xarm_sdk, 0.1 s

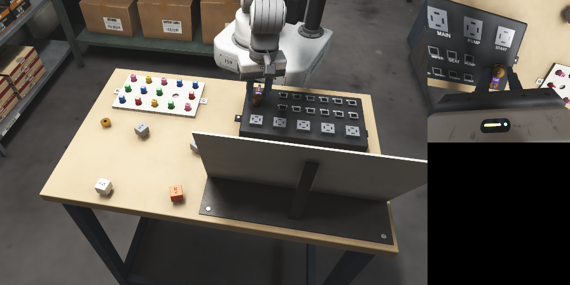R 378 169 88, 1 0 -100, 65 -76 1, 34. Base. Camera 1002 433 679, -54 -36 -76, -53 85 -2
arm.set_servo_cartesian([377.9, 168.6, 87.6, 179.6, -0.1, 40.2])
arm.set_gripper_position(262)
base.move(0.0, 0.0, 0.0)

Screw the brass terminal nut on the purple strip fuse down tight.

arm.set_servo_cartesian([378.0, 168.7, 87.4, 179.6, -0.1, 51.2])
